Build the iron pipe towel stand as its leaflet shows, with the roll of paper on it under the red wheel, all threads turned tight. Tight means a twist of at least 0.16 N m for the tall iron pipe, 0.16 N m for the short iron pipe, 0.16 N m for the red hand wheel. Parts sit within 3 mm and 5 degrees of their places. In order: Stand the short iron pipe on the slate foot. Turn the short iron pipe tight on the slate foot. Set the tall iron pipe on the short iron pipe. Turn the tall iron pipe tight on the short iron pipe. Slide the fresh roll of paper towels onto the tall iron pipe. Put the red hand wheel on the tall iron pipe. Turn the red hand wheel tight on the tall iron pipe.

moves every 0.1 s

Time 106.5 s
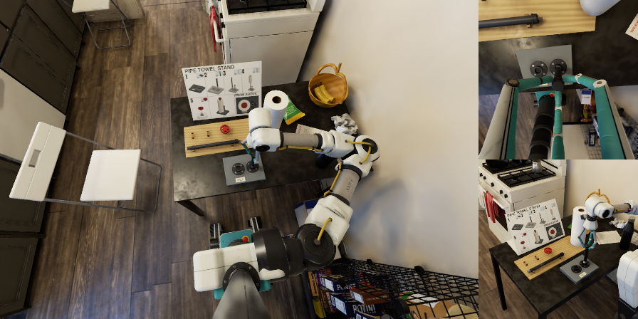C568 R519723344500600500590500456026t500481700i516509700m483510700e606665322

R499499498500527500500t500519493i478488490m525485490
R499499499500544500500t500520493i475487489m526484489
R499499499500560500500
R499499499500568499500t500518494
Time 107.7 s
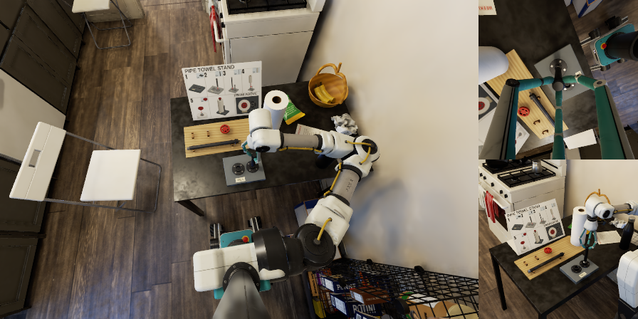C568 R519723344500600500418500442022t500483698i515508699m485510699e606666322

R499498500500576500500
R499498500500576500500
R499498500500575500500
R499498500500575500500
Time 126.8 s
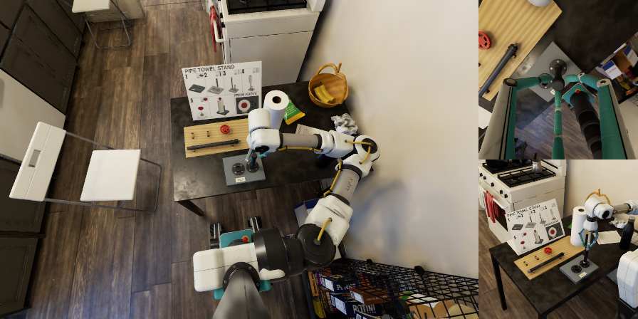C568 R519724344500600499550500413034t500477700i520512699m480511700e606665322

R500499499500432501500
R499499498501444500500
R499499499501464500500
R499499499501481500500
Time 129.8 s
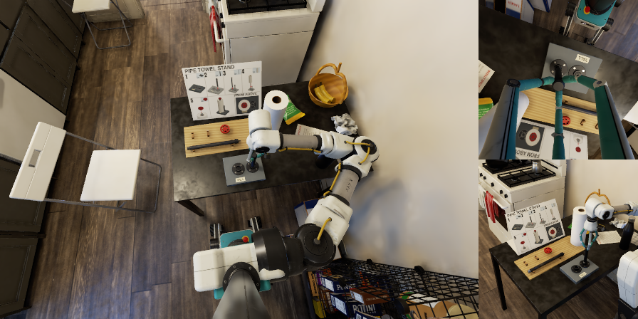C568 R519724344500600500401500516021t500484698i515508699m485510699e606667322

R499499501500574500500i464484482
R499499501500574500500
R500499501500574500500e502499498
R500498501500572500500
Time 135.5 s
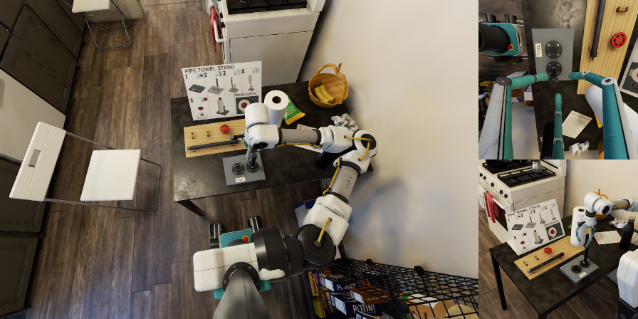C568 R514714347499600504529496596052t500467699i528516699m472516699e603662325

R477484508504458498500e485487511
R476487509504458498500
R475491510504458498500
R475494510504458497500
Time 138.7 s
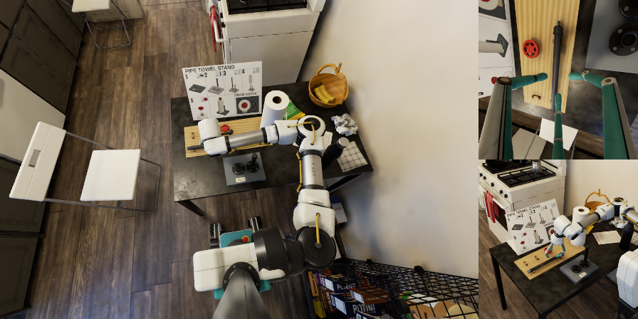C568 R470740369496596529476527407052t500467699i528516699m472516699e564663340

R493523506504465490500
R495520506504471491500
R497515504503478494500
R498509502502485496500
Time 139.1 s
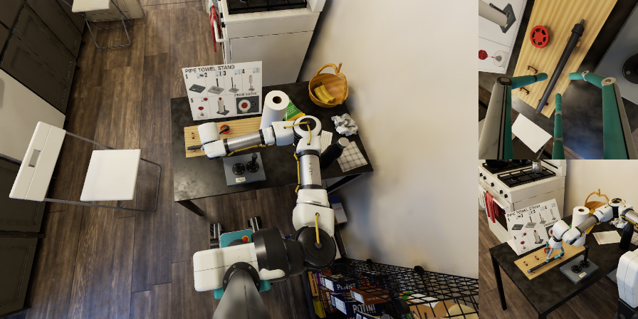C568 R468746371495595531510531406052t500467699i528516699m472516699e562663341

R499504501501492498500e501498500
Re501498500
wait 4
R499499499
hold
hold
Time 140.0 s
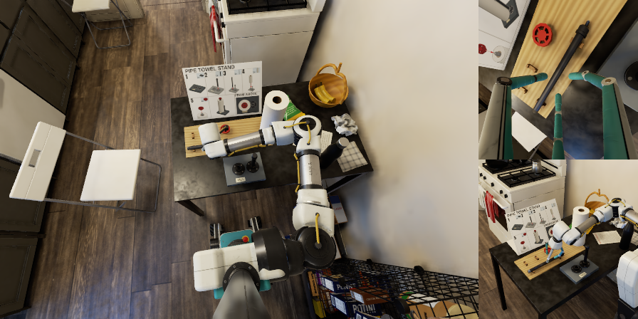C568 R468747372495595531515532406052t500467699i528516699m472516699e562663341

R499510501
R499521504500499500500
R499531507
R498531510
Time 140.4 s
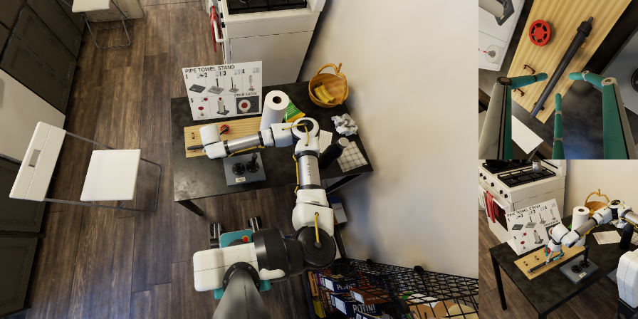C568 R468754374495595531515532406052t500467699i528516699m472516699e561666340

R498528511
R497522512
R497514511
R497507510
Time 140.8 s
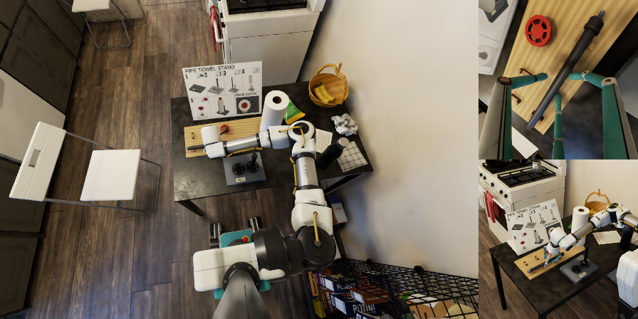C568 R467761377495595531515531406052t500467699i528516699m472516699e559671340

R498502507
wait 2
Ri500497501m500498500
Rm500497500
hold
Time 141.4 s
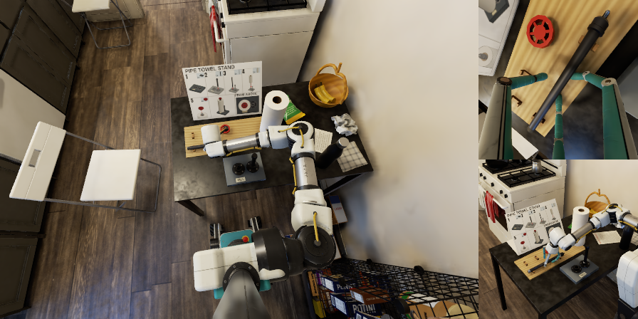C568 R467762379494595531516531406054t500467699i528518700m472518700e558671340

Ri499496500m500496500
hold
Rt500509503
Rt500519497
Rt500521495
Rt500522493
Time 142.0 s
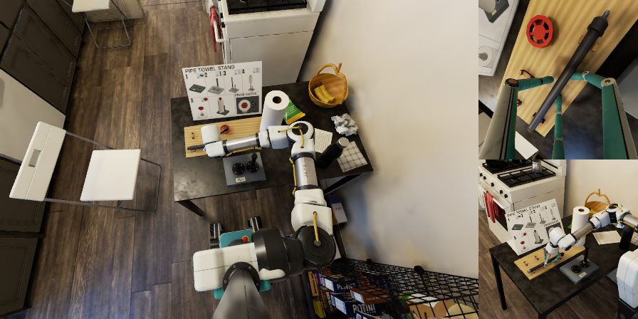C568 R467762379494595531516531406041t500486697i528518700m472518700e558671340

Rt500516496
Rt500516496
Rt500517494i500495499
hold
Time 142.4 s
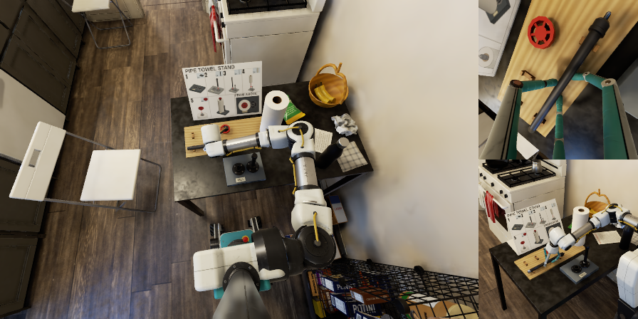C568 R467762379494595531515532406038t500493696i528520700m472520700e558671340

hold
hold
R500496498
R500491498501499500500
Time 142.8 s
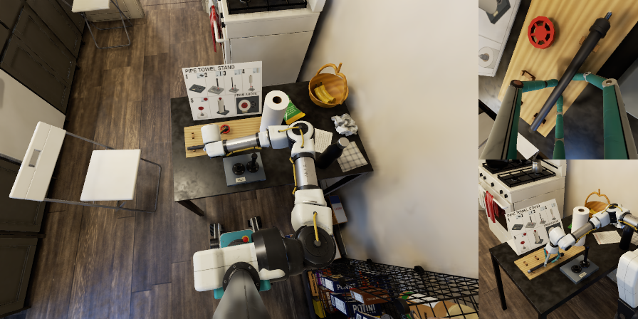C568 R467762379494595531515532406038t500494696i528521700m472521700e559671340

R500483498503496500500
R501476497507492501500
R503471496512485501500
R506469494517480501500e529485498
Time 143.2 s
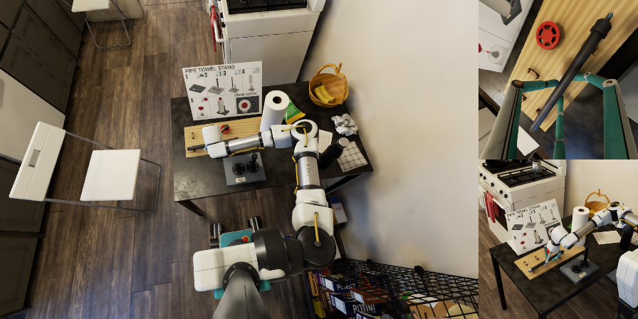C568 R467756379491593536522538410039t500495695i529523700m471522700e562668340

R508467493522475500500
R510466491525473500500
R513465489528472498500
R515463489530472497500
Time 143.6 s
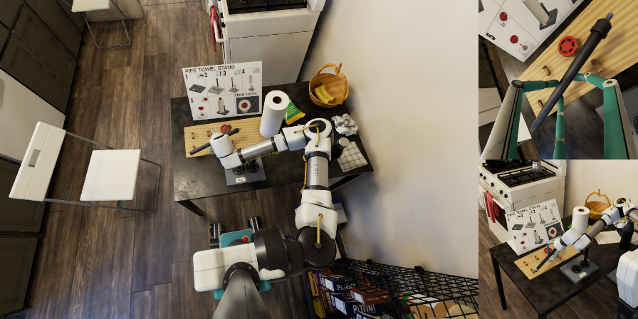C568 R470745378478580555545559433039t500496695i529523700m471523700e574664338

R516460487532474496500
R517458486533475495500
R519456484534477493500
R521455482534479492500
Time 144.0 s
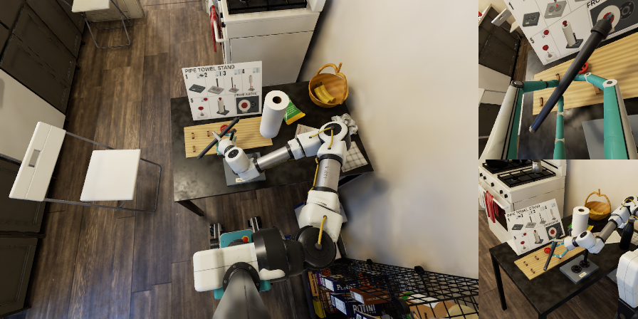C568 R474731375463558572563573473039t500496695i528524700m471523700e587663333

R522456477535481490500e542510478
R523457473536483489500e544523472
R525462467537485487500e543532468
R526466463538487486500e543537463
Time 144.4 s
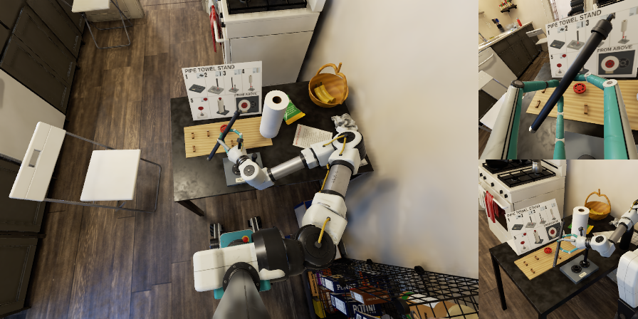C568 R481716368453533582573566516039t500497695i528524700m471523700e600668326

R528475455537490484500e539537462
R529484450536492482500e536537459
R528495447534495480500e529533463
R525505448530497478500e525532464
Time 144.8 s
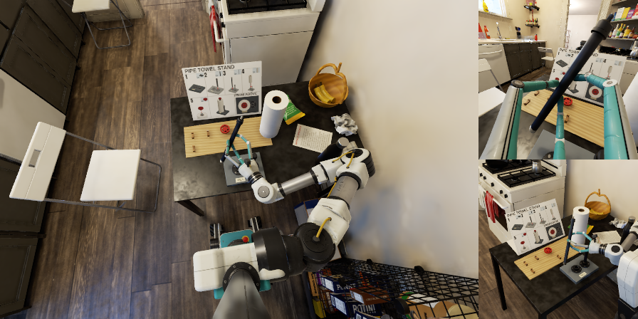C568 R490708354448509585581538545039t500497695i528524700m471523700e611680314

R520513455524498479500e516526471
R514517464519499480500e511518480
R508516477513499484500e505509490
R503512486509499488500
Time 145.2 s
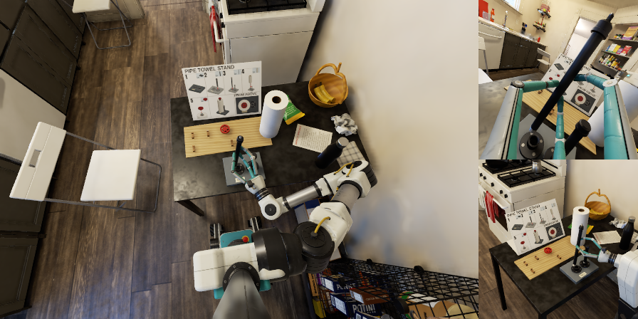C568 R496713342448500585585507552039t500496695i528523700m471523700e614688307

R501506494505500493500
R500502497
hold
hold
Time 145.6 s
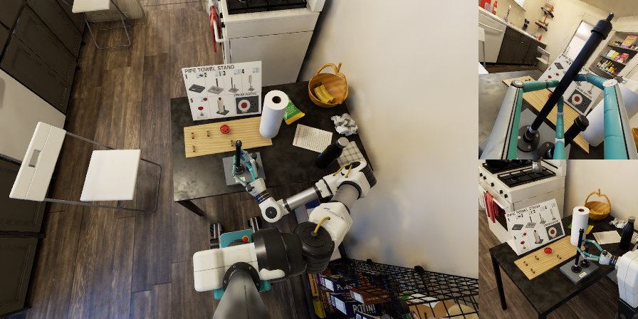C568 R497715340448500585585500552039t500496695i528523700m471523700e614689307

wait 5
R500502498
R500505497e506503492
R501507496e507505489
R500506497e507506488
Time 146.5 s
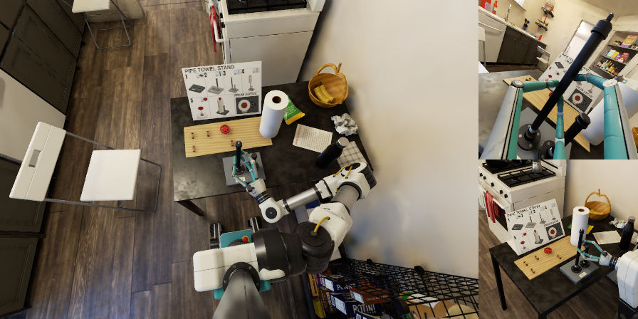C568 R497716340448500585585500552039t500496695i528523700m471523700e615690306

R500505498
R499504499
hold
hold
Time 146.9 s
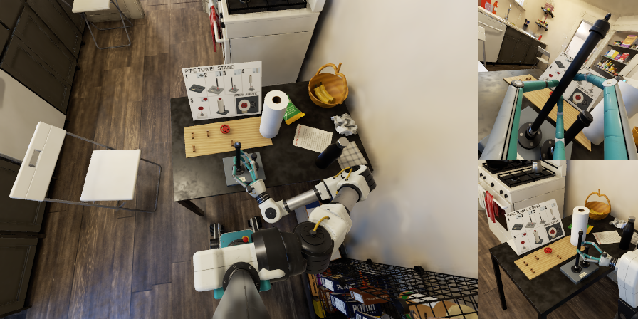C568 R497718340448500585585500552039t500495695i528523700m471523700e615692304

hold
R500500498
hold
hold
hold
R500500498500500499500
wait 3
Rt500506498i500496500m500496500
R501500498t500499500i500499500m499500500
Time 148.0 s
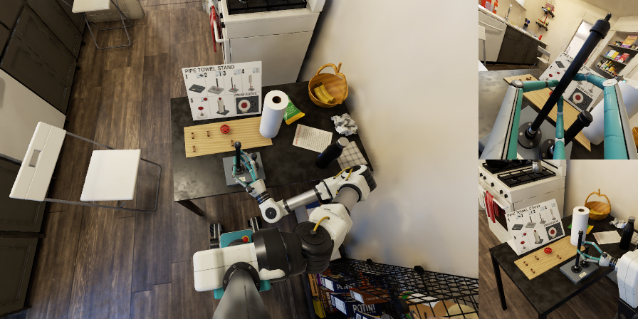C568 R497718340448500585585499552040t500495696i529523700m471523701e615692304

R503500500i501500500
R505500500499500501500t500499500i502501500m498501500
R509500494497500505500t500499500i502501500m497501500
R513499487493500510500t500499499i503502500m497502500e519496480
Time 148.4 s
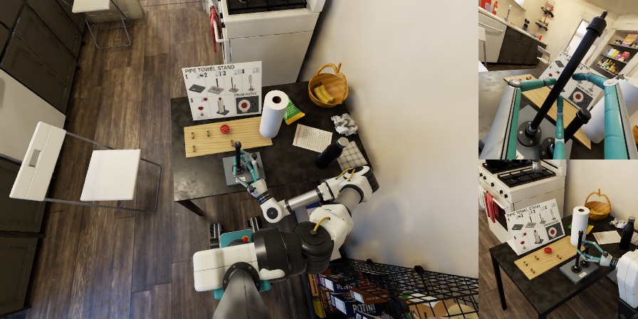C568 R499718340448500585585503552046t500489697i531524700m469523700e617691303

R515496480488498518500t500489501i505501500m495501500e525495471
R514492478483497524500t500478502i504498500m497498500e529489469
R509487483479495528500i501496499m500496499
R502483491476493530500t500490501i499496499m502496499
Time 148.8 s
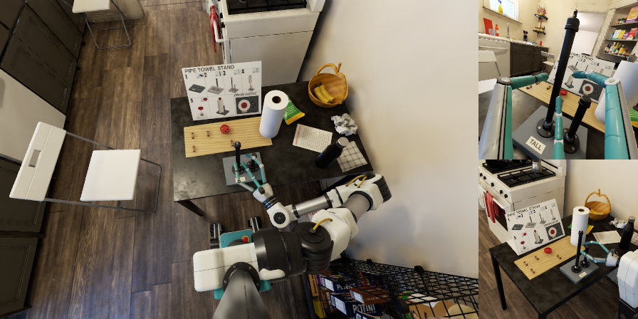C568 R503716333444502583578535552062t500468699i534521700m466521700e624688295

R494477502473491530500t500498501i497497500m503496500
R486472512472490529500i497497500m504497500
R478468521470490526500i496497500m504497500
R474466526471490522500i496497500m503498500e508465503
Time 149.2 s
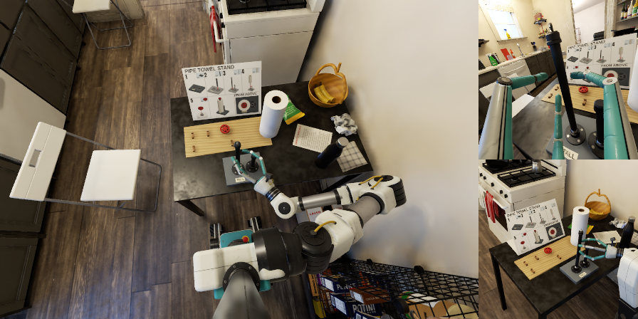C568 R498708337434508575556572541055t500468699i530518699m470517700e630679291

R476471522477492515500e502464513
R483479515485495509500m501499500e497462520
R487486507491497505500e491460526
R490490505494498503500e486452531
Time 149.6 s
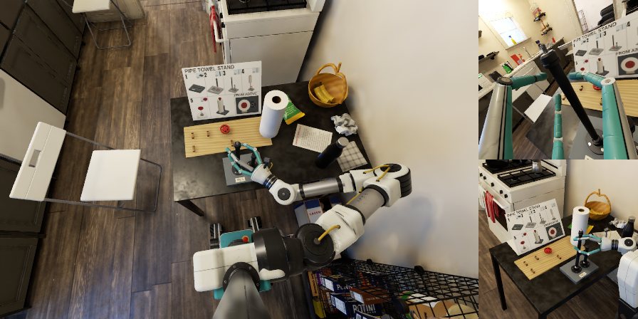C568 R492702342428513569544584530052t500468699i528516700m471516700e629668297

R492491506495499502500e486448530
R494491508495499501500e489456519
R494491508494499501500
R493491507494499501500
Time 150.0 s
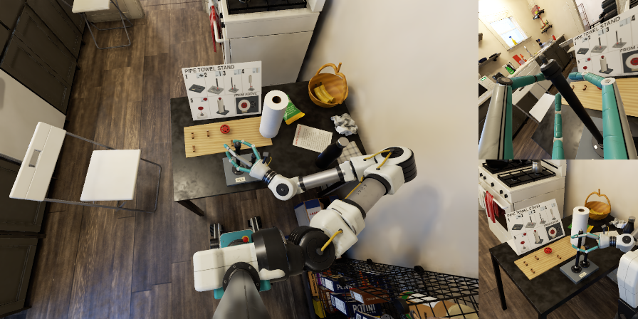C568 R490699345427516566542587525052t500468699i528516700m472516700e624653306

R492491505494499501500e501487499
R486484512490498502500e497476502
R478474519485498503500
R471464527480498502500e492463505
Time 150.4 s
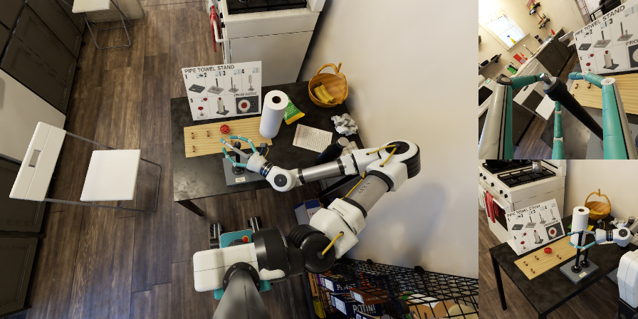C568 R485694349425522563539591515052t500468699i528516700m472516700e622646308

R468459529478498500500e490466504
R468456528479499498500e484457506
R469455527480500496500
R471455524482501494500
